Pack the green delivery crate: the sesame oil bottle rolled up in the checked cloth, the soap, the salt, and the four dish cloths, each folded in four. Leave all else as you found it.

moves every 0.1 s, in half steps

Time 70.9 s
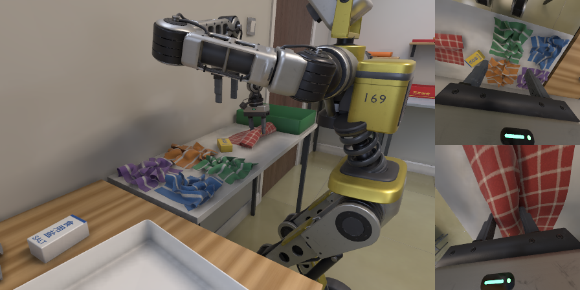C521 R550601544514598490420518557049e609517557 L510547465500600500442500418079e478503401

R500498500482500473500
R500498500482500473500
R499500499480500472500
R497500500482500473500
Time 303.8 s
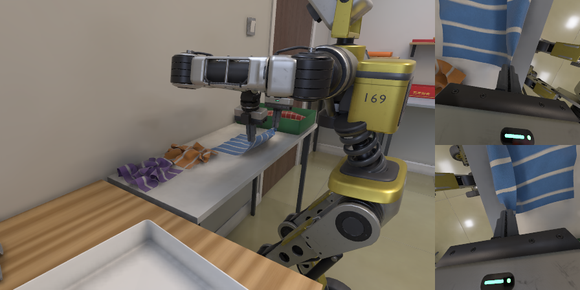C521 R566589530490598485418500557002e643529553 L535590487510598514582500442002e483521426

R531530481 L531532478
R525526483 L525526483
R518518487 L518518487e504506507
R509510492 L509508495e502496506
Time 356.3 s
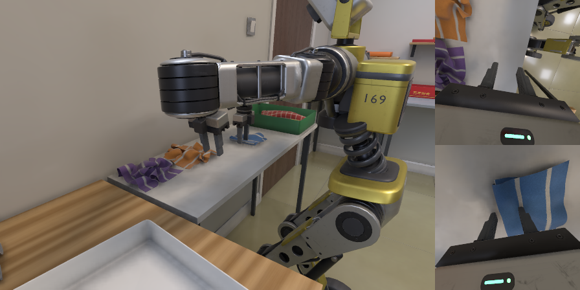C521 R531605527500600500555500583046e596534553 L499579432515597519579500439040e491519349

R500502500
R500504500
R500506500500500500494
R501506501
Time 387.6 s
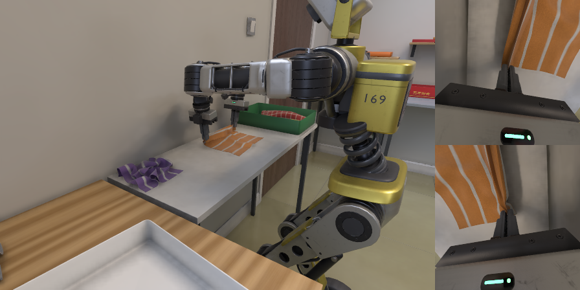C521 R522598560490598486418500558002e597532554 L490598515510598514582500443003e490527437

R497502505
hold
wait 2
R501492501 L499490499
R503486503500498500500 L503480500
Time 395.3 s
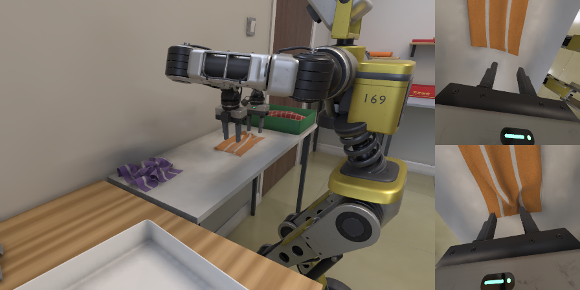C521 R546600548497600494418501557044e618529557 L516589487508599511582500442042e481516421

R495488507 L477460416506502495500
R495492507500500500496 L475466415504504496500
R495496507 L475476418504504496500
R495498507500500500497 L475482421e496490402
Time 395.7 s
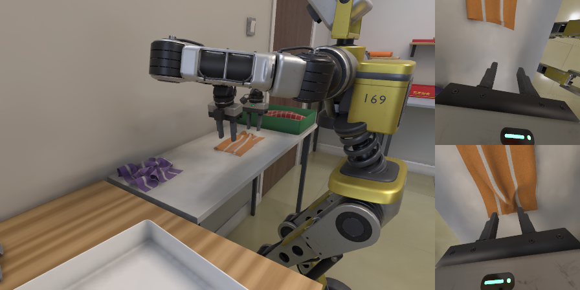C521 R545598549497600494418501557040e617529557 L511582471511598515580500440042e476513399

R497498505 L475488423502502496500e503494404
R497498505500500500497 L475492426502502496500e508500404
R497500505 L473496425
R497500505500500500496 L473494425501500499500
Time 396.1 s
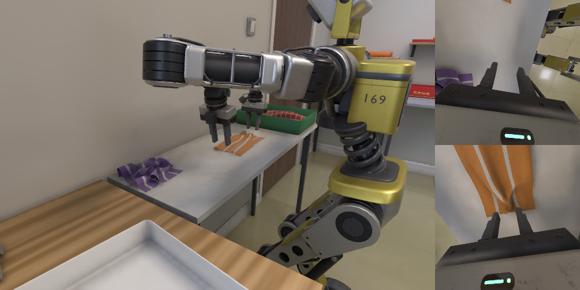C521 R544598550497600494418501557030e616529557 L505580453513598517580500440042e478513378

R498500504 L473494425503500497500
R498498504500500500497 L472496423
R497500505 L471498422500502497500
R497500505 L472498423
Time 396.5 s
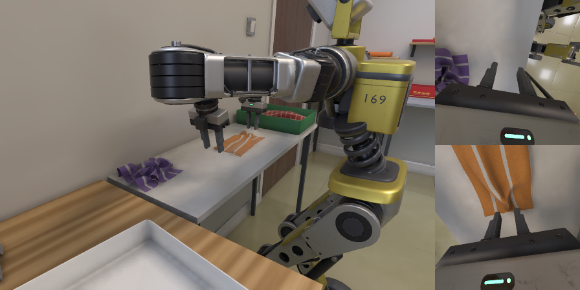C521 R543598551497600494418501557027e616529557 L499579437515597519579499439042e486516357

R497500503 L475498436
R499500501 L483500456500500500500
L490500477
R499500501500500500497
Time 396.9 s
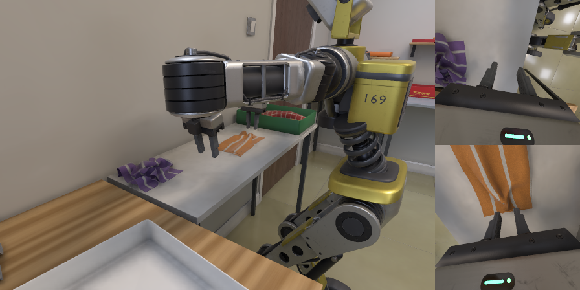C521 R543598552497600494418501557027e616529557 L496579428515597519579499439042e493518346

hold
R500500500
hold
hold
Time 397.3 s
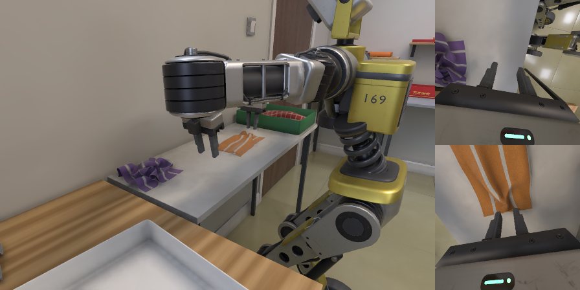C521 R543598552497600494418501557024e615529557 L496579428515597519579499439042e493518346

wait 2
R501508499501500499500
R501514499504500499500
R501520499504500499500
R501524499504500499500
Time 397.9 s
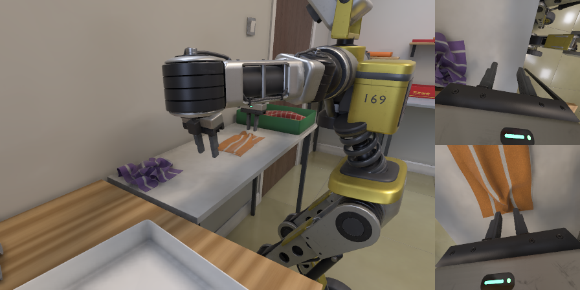C521 R543600552498600496418500557024e615530557 L496579428515597519579499439042e493518347

R501522499
R500516500
R498512504
R496510504
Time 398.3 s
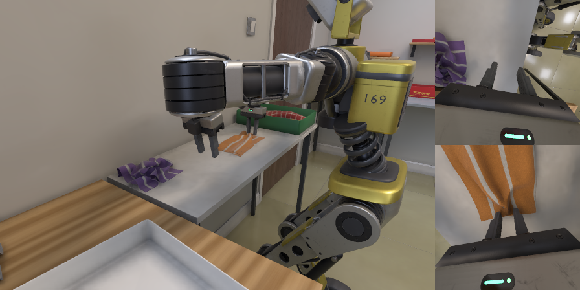C521 R543604552498600497418500557024e614531556 L496579428515597519579499439042e493518347

R496506504
R496502504
hold
hold
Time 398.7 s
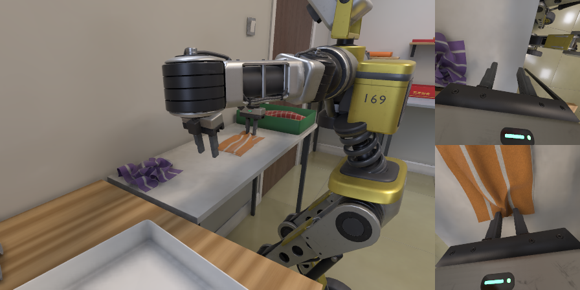C521 R543605552498600497418500557024e613532556 L496579428515597519579499439042e493518347

hold
R500502500
R500506500
R500508500
R499508499
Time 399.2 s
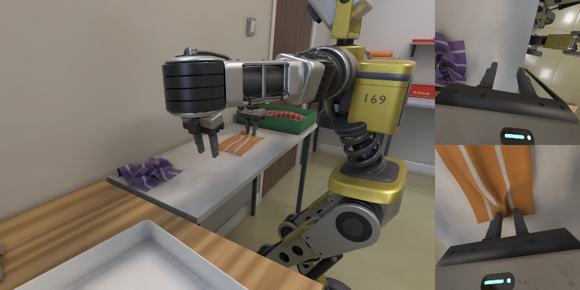C521 R542606552498600497418500557024e613532556 L496579428515597519579499439042e493518347

R499508499
R500510500
R501510499500500500505
R503508497
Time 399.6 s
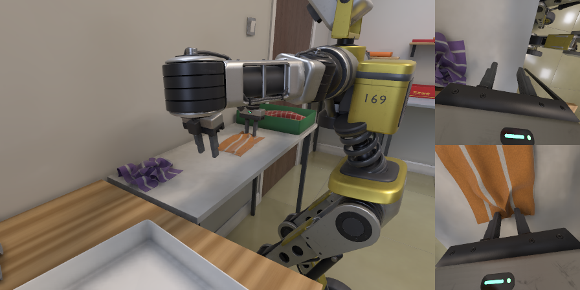C521 R542606552498600497418500557029e613532556 L496579428515597519579499439042e493518347

R506508498501500499504
R507510496
R509510495499500499505
R509510495
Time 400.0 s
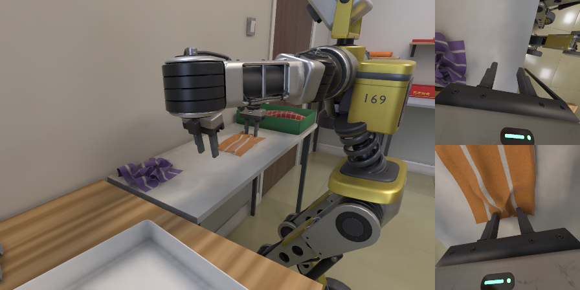C521 R543606552498600498418499557037e613532556 L496579428515597519579499439042e493518346

R509510495499502499505
R509508495
R510508496500500500505
R510510496
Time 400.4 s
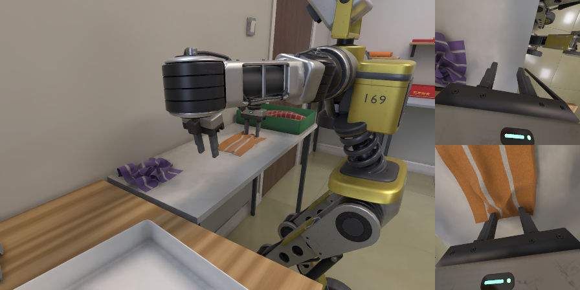C521 R544606551497600498418499557046e614532556 L496579428515597519579499439042e493518347

R510510496499500499505
R510510496
R510510496499500499505
R509508495
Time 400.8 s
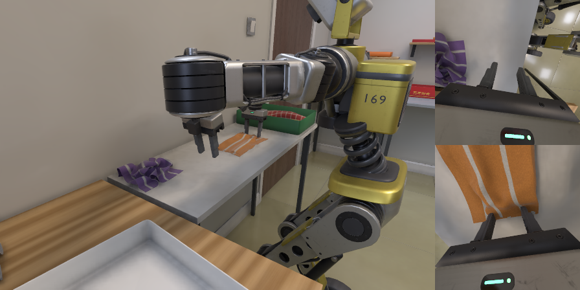C521 R545606551497600497418499557055e615532556 L496579428515597519579499439042e493518347

R509508495501500499505
R509510495
R509510495499500499505
R510510496
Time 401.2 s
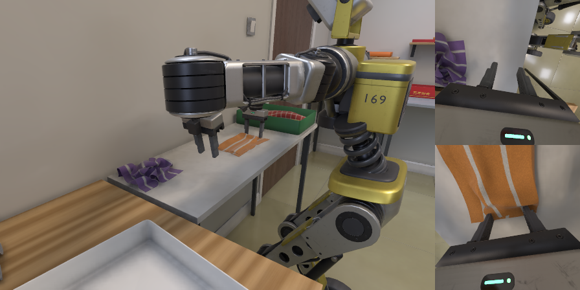C521 R545606550498600498418500557064e616532556 L496579428515597519579499439042e493518347

R510510496499500499505
R510508496
hold
R506508498
hold
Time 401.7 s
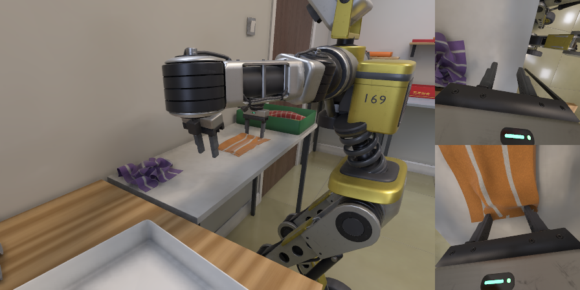C521 R546606549498600497418500557068e617532556 L496579428515597519579499439042e493518347

hold
R503498500
R506492498
R506484498500502500500
R506476498500502500490
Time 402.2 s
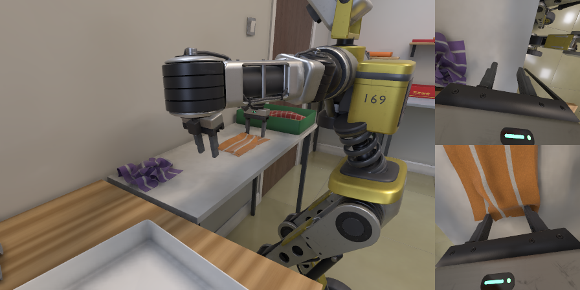C521 R547605549498600497418500557069e618531557 L496579428515597519579499439042e493518347

R506472495
R510474491500500500491
R516478485
R519482483500500500495
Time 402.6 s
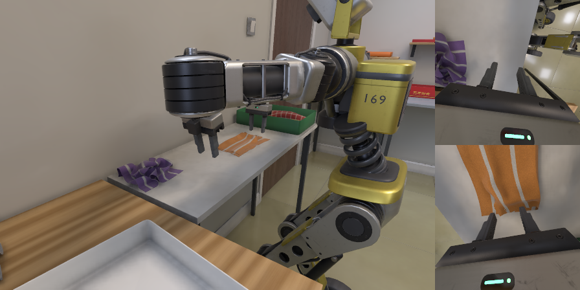C521 R549599547498600497418500557050e621529557 L496579428515597519579499439042e493518347

R517486483
R512490487
R506496492
hold
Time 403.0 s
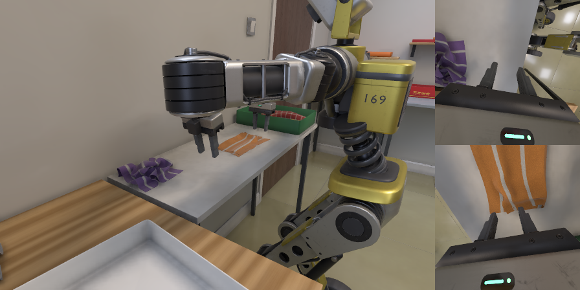C521 R552597544498600498418500557045e623528557 L496579428515597519579499439042e493518347

hold
R506504498500500500497
R512506492501500501500
R518512490503502503497
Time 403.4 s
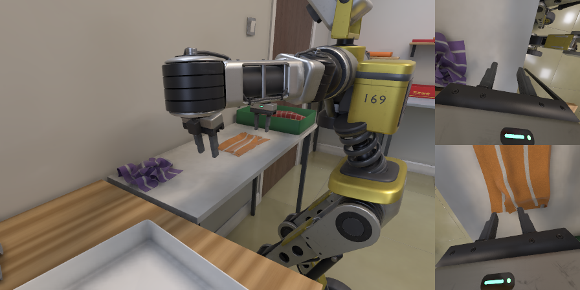C521 R554598543497600498418499558039e624528557 L496579428515597519579499439042e493518347

R519516488505502503493
R516518491
R512518492501500501500
R507520496
